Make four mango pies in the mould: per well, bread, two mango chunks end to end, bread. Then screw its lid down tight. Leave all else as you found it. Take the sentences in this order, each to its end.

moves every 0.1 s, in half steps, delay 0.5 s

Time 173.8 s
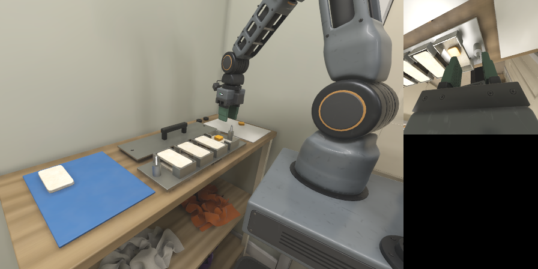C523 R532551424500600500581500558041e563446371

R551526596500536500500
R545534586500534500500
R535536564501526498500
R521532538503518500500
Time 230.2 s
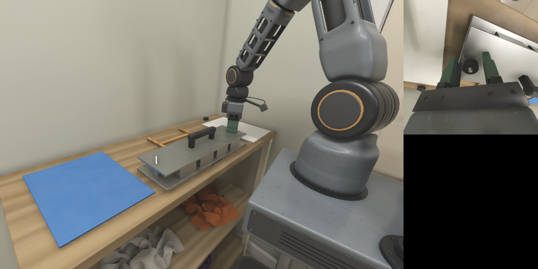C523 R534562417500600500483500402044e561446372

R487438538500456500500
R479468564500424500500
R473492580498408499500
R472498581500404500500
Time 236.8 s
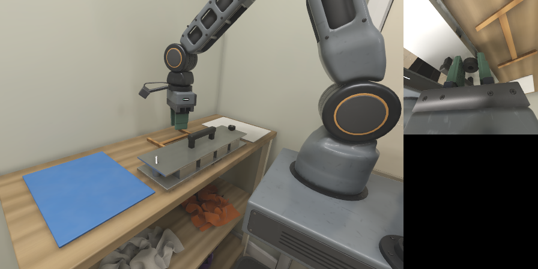C523 R485550381500600501450499587027e545447356

R485500446497482500500
R492502474
R496500492
R498500499500500500500
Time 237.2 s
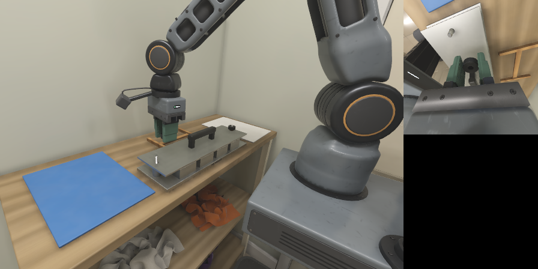C523 R480550359500600501429500570027e543447348

hold
hold
R499504502
R499508502
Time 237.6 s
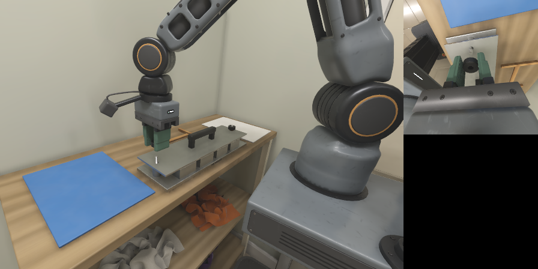C523 R477550351500600499424500565027e542447345

R497512500
R498512499
R498512499
R500512500
R500512500
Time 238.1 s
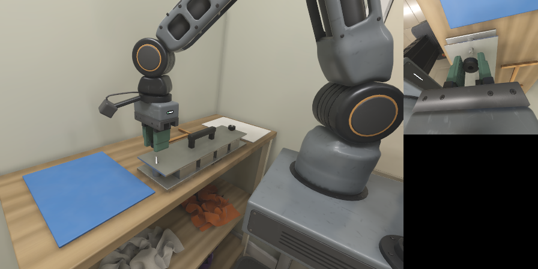C523 R477551351500600500424500564027e541447345

R500512500
R500510500
R500510500
R500512500
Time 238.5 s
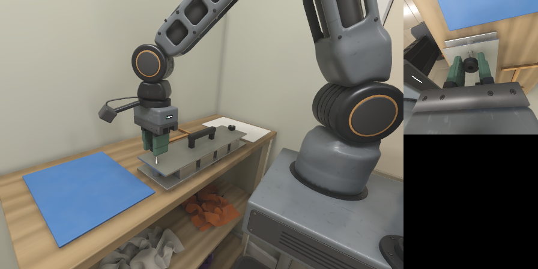C523 R477554351500600500424500564027e540448346

R500514500
R500514500
R500512500
R500512500
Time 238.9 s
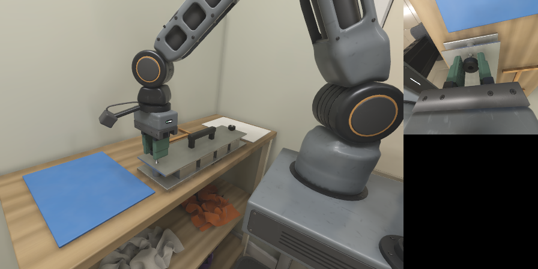C523 R477556351500600500424500564027e538449346

R500508500
R500504500
hold
hold
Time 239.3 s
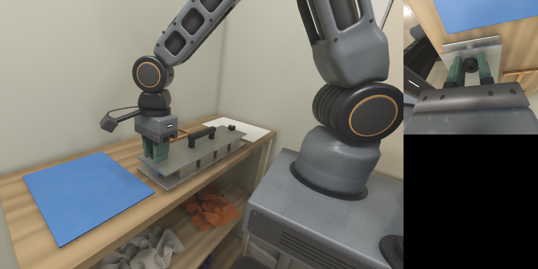C523 R477559351500600500424500564027e537450346

R500500500500528500500
R500500500500558500500
R500500500500586500500
R500500500500602500500
R500500500500612500500
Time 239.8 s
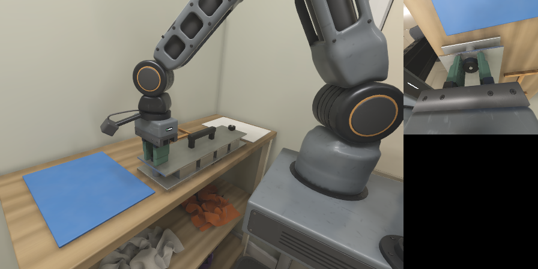C523 R477560351500600500424500564027e536451346

R500500500500614500500
R500502500498614499500
R500502500498612499500
R500502500498614499500
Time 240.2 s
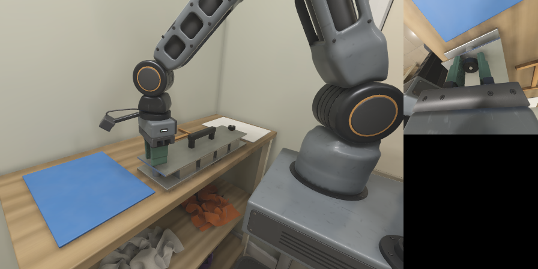C523 R477560351500600500461500592027e536451346

R500502500498614499500
R498502499500614500500
R498502499500614500500
R498502499498614499500
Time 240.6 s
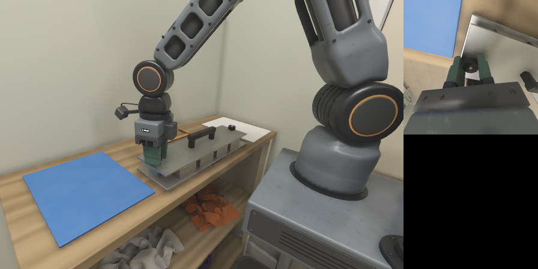C523 R477560351500600500540500592027e536451346

R498502499500614500500
R498502499500614500500
R498502499500614500500
R498502499500614500500
